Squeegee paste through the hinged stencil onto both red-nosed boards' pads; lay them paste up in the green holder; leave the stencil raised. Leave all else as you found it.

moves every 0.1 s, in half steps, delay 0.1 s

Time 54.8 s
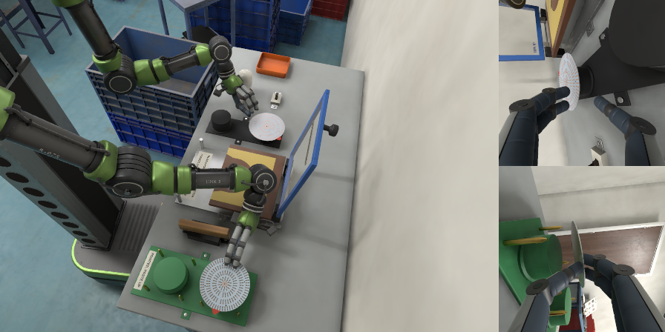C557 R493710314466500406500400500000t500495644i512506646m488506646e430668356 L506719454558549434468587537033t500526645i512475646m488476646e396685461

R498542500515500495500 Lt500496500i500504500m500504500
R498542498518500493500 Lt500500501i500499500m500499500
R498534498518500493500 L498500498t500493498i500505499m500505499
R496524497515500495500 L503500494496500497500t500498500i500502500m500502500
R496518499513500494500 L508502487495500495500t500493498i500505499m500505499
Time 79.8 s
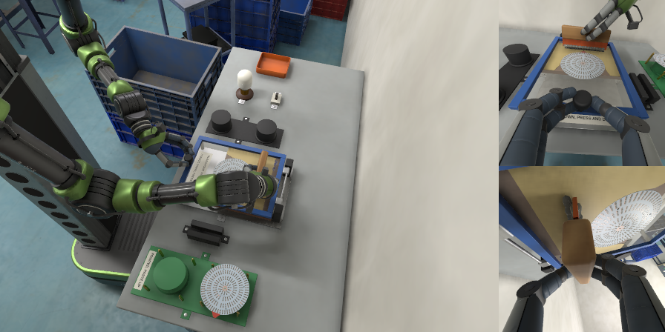C557 R512704378503570571404482523015t500484644i512517645m488516646e409680347 L456710395584549477474500403017t500520645i512484646m488488646e361675493

R426466448496538497500
R420478440496544497500
R420486438494546497500
R425488443494546499500
R429490446494546499500
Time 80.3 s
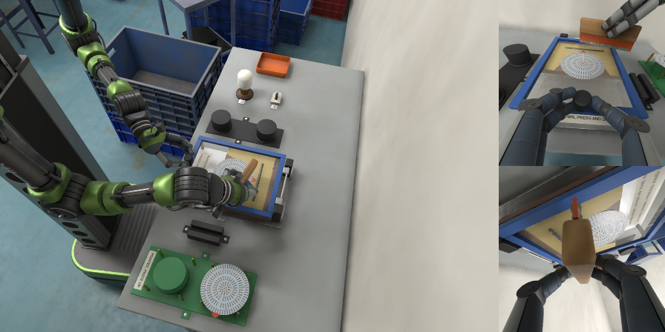C557 R498698367525572565415485550015t500484644i512517645m488516646e390684347 L456710395584549478474500403017t500520645i512484646m488488646e361675493

R432492449496546497500
R436496451496546497500
R439500456494546497500
R445502459494546499500
R448502462494546499500
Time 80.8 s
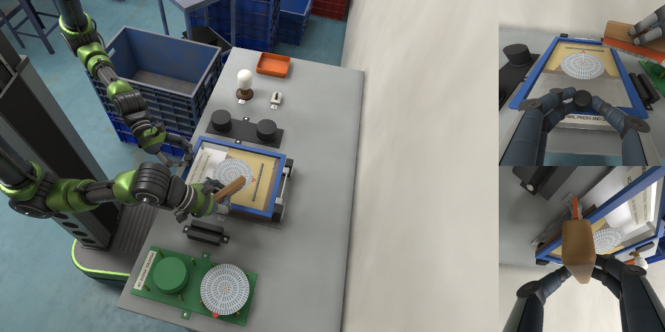C557 R485698356546573550436488576015t500484644i512517645m488516646e370685349 L456710395584549478474500403017t500520645i512484646m488488646e361675493

R454504465494546497500
R457506470494546497500
R460510472494546497500 L498504502
R466512475494546499500 L500494502501500504500
R470514476494546499500 L502478502503500507500
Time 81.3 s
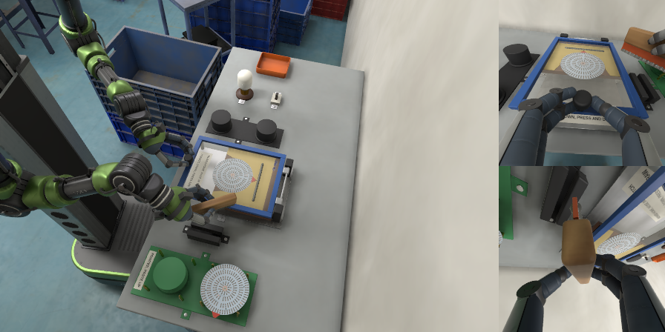C557 R476699348561574529465492593015t500484644i512517645m488516646e355683349 L456710395584549478474500403017t500520645i512484646m488488646e361675493

R475514481494546497500 L508444499504500511500
R479518484494548497500 L515412497503500515500
R484520487494548497500 L528384493504498521500
R488522490496546497500 L538368491506498523500
R493526493496546497500 L551362487508500524500
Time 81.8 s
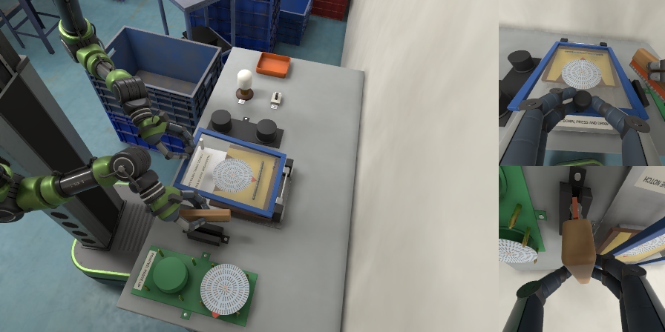C557 R472703343568574504498496600015t500484644i512517645m488516646e351682345 L458696394579558479474499403017t500520645i512484646m488488646e361677488

R497534493496544497500 L562364485508500524500
R499552496496532499500 L571370481508500524500
R498566498498518500500 L581374479508500524500
R498568500 L590382476508500524500
R498560502500502500500 L598388476508500524500i500513495
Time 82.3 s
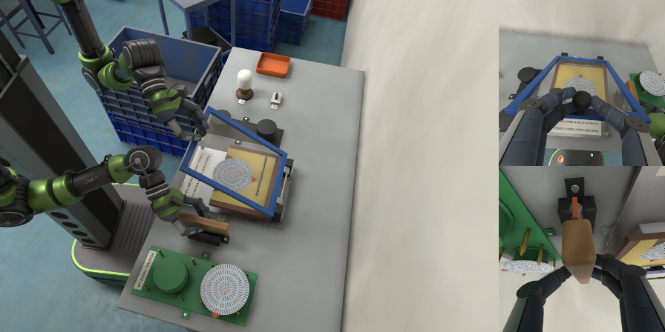C557 R471713342568572486522498597015t500484644i512517645m488517646e356683342 L472669391567572482474500403017t500520645i512483647m488488646e384685461

R498546502 L607396473508500524500
R498534502 L615404471508500524500
R498520500 L624414470508500524500
L628424467508500524500
R500502502 L633436466505500525500
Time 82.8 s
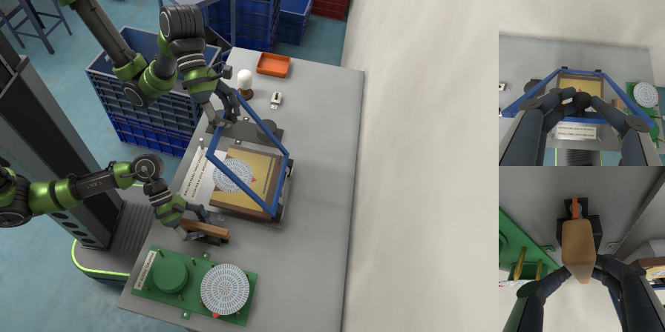C557 R471721341567572485523498597015t500484644i512517645m488516646e355683342 L494649385553584486474500403017t500520645i512483647m488488645e424675436

R500500502 L637446464505500525500
L641458465506500523500
L643470464506500523500
L643482464506500521500
L643492464506500521500
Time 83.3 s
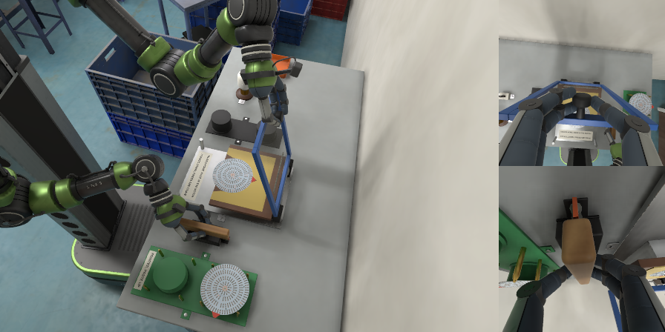C557 R471722342568572486523498597015t500484644i512517645m488517646e355683342 L522639378536593490474500403017t500520645i512483647m488488645e451653427

L637504464506500521500t500485494i500514494m500510497
L624512468505500519500
L594514477503500515500
L564512485502500509500
L534508492
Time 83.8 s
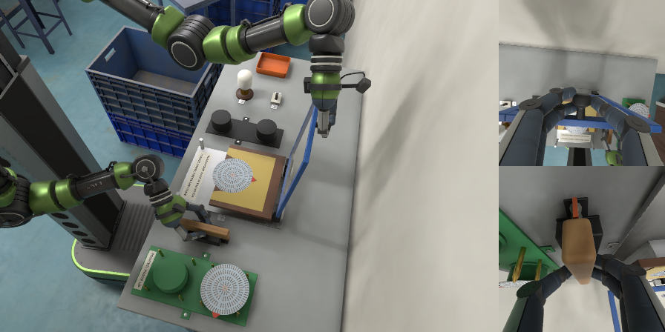C557 R471722341567572486523498597015t500484644i512517645m488517646e355683342 L548640371521598495475500403017t500520645i512483646m488488645e468625423

L515504497500500500500
hold
hold
L498500502
hold
Rt500515495i500486495m500487496
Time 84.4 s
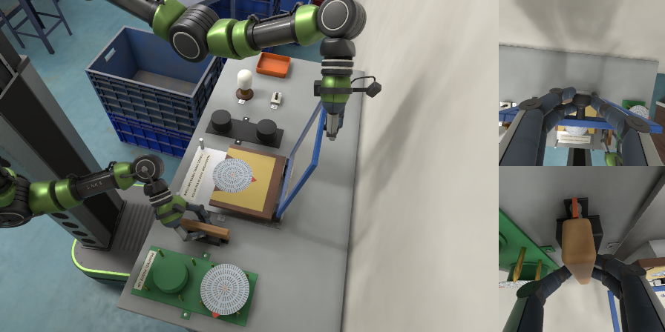C557 R471722342568572486523498597015t500484644i512517645m488517646e355683342 L551641370520598495475500403017t500520645i512483646m488488645e470618422

Rt500499500i500499500m500499500
Rt500499500i500501500m500501500
Rt500498500i500503500m500503500
Rt500497500i500504500m500504500 Lm500509497
Rt500494500i500507500m500506500
Rt500493500i500508501
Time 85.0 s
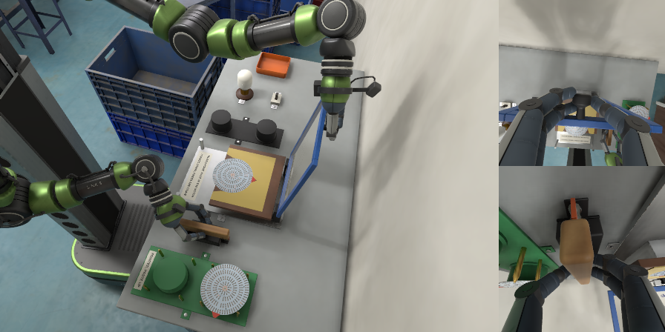C557 R471722341567572486523498597021t500481645i512519645m488520646e355683342 L551641370520598495475500403017t500520645i512483646m488488645e470618422

Rt500495500i500509501
Ri500508501
Ri500507501m500501500
R495494503i500506502 Li500515493
R489484504498502500500
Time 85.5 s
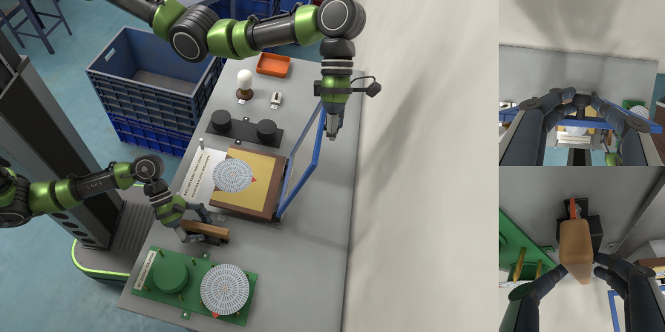C557 R471722341567572486523498597034t500474645i512527646m488524646e355683342 L551641370520598495475500403017t500520645i512483646m488488645e470619422

R480468509i500500501
R467448512498504500500i500495499
R466442520502510498500
R474448532514516492500
R488460543525522488500i500498500
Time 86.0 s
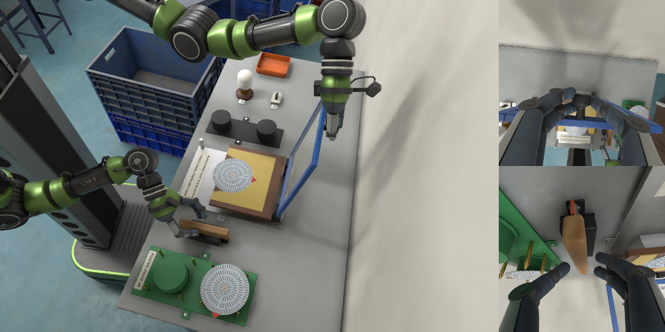C557 R467715343567572484525498597035t500474645i512527647m488525647e353682340 L551641370520598495475500403017t500520645i512483646m488488645e470619422

R495472548532526483500 Lm500508498
R499478551534526484500
R499484549534526482500
R501486549534526482500
R501488549534526482500
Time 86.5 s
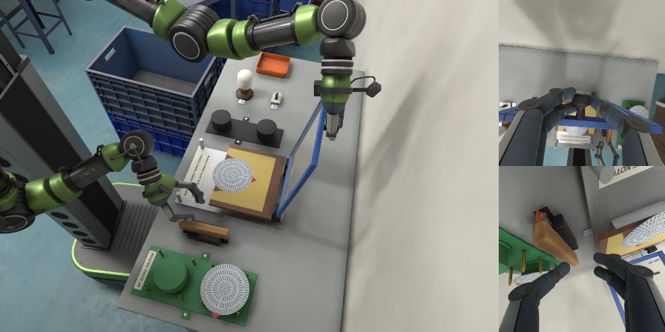C557 R465708353572568486540476588034t500474645i512525647m488525647e356683339 L551641370520598495475500403017t500520645i512483646m488488645e470618422

R501490549534526484500
R499492549534526484500
R499494551534526484500
R501496551534526482500
R501500551534526482500
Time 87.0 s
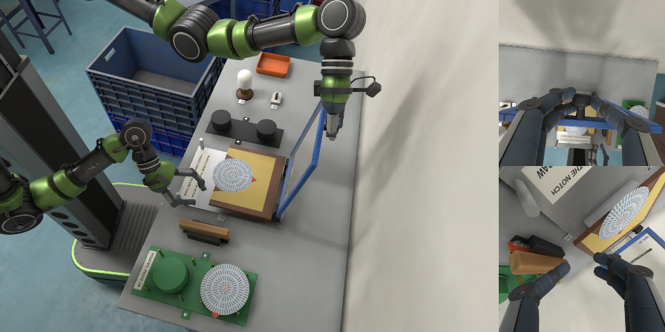C557 R466706363578562487551450570034t500474645i512525647m488525647e360684339 L551641370520598495475500403017t500520645i512483646m488488645e470619422

R501502549534526482500
R501504549534526484500
R499504549534526484500
R501506549534526484500
R501508551534526482500
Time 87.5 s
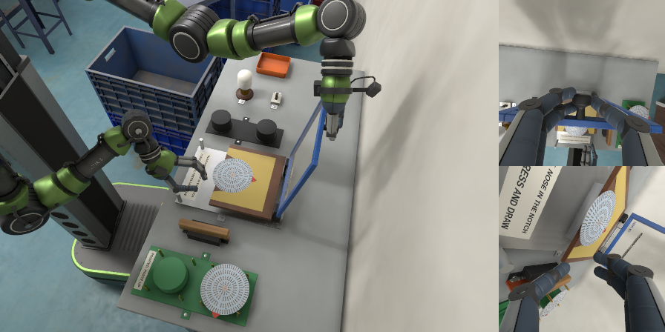C557 R466707373582555486555429544034t500474645i512525647m488525647e363684339 L551641370520598495475500403017t500520645i512483646m488488645e470619422

R501512551534526482500
R499514551534524482500
R499516549534524482500
R499518549534526482500
R503522547532524483500
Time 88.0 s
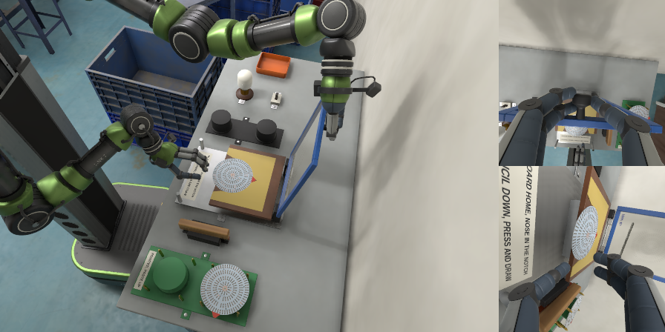C557 R467709383586548482550415515034t500474645i512525647m488525647e365685339 L551641370520598495475500403017t500520645i512483646m488488645e470619422

R506530544531522485500
R510534532525518488500
R511536518
R509528506
hold
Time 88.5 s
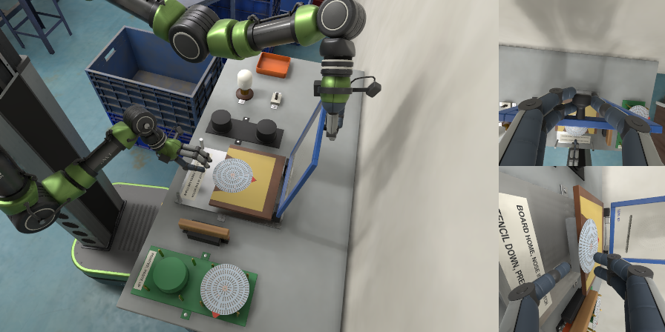C557 R469715391588543477542410490034t500474645i512525647m488525647e368685340 L551641370520598495475500403017t500520645i512483646m488488645e470619422

R502506500 Lt500485495i500516493m500508498
hold
hold
hold
R502500500499500496500t500504500i500495500m500495500
R504500499499500494500
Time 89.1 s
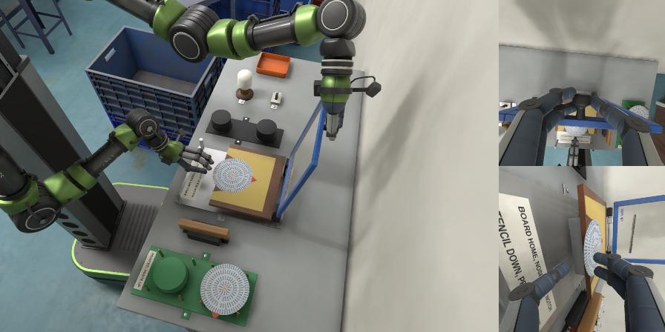C557 R470717391588543478542410490034t500474645i512525647m488525647e368685341 L551641370520598495475500403017t500520645i512483646m488488645e470619422

R511504498498500489500t500504500i500495500m500495500
R515504495497500485500i500498500m500498500
R519506495495500483500t500509497i500493498m500493498
R519506495495500483500t500502500i500498500m500498500
R519504495495500483500t500507498i500494498m500494498
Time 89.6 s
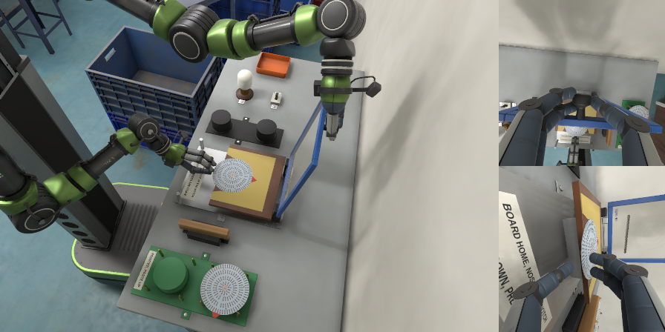C557 R473718390591534477533406492019t500482644i512518646m488517646e368685340 L551641370520598495475500403017t500520645i512483646m488488645e470619422

R519504495495500483500t500497502i500502501m500502501
R517504495495500485500
R513504498496500489500
hold
hold
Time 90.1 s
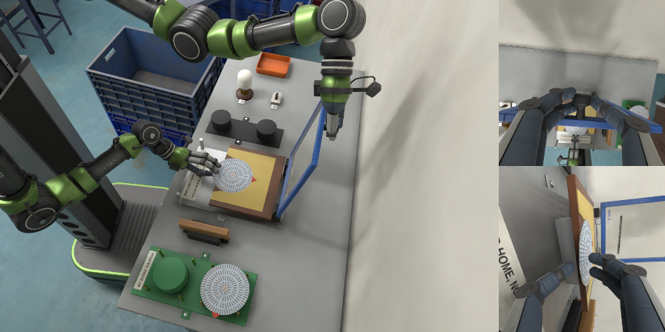C557 R477719389594524476523403495021t500480646i512518646m488518646e368685341 L551641370520598495475500403017t500520645i512483646m488488645e470619422

R498498500500498498500
hold
hold
R500498502500500500500
Rt500505500i500495500m500495500 Lt500492497i500509496m500504499
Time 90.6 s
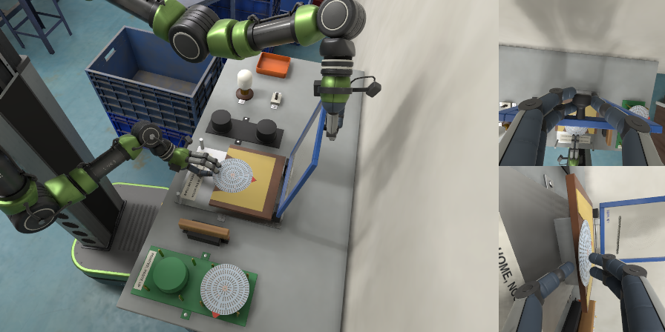C557 R477719389594523476522403495021t500480646i512519647m488518647e367685340 L551641370520598495475500403017t500520645i512483646m488488646e470619422

Lt500501500i500501500m500501500
R498500502t500506500i500495500m500495500 Lt500502500i500498500m500499500
Rt500506500i500495500m500495500 Lt500502500i500497500m500497500
Rt500506500i500495500m500495500 Lt500503500i500496500m500495500
Rt500506500i500495500m500495500 Lt500506500i500493500m500488500
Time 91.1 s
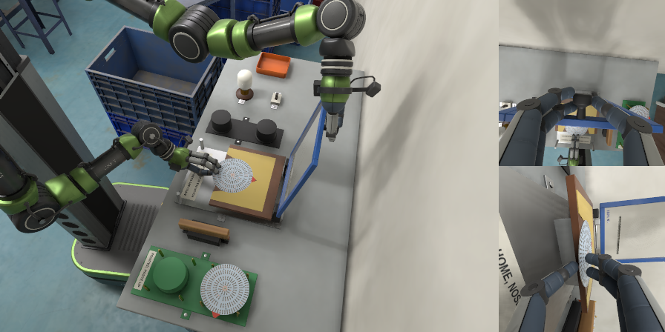C557 R477719389594523476522403495008t500487646i512513647m488512647e368685340 L551641370520598495475500403022t500523645i512481646m488486646e470619422

Rt500506500i500495500m500495500 Lt500506500i500493500m500486501
Rt500505500i500495500m500495500 Lt500503500m500486501
Rt500501500i500499500m500499500 Lm500493501
Rt500512494i500491496m500491496 Lm500499500
Rt500523485i500483490m500483490 Lm500502500
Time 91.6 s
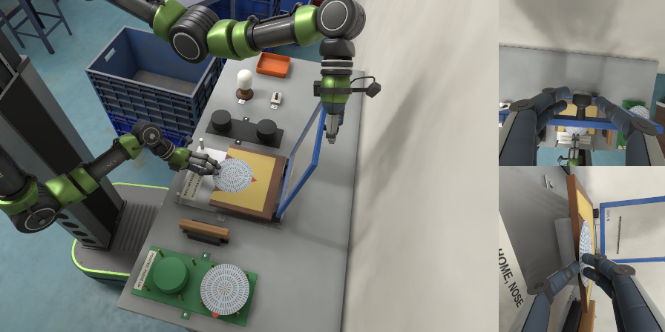C557 R477719389594523476522403495000t500492647i512508647m488508647e368685340 L551641370521598495475500403039t500528645i512474646m488471647e470619422

Rt500530478i500477486m500476486 Lm500503500
Rt500528480m500477487
Rt500528481i500477488
R496494501500500498500 L496490501
R494488501499500494500i500478488 L493478503
R489470502497500485500 L483456505498500498500
R481446505493500474500 L468432508498500491500
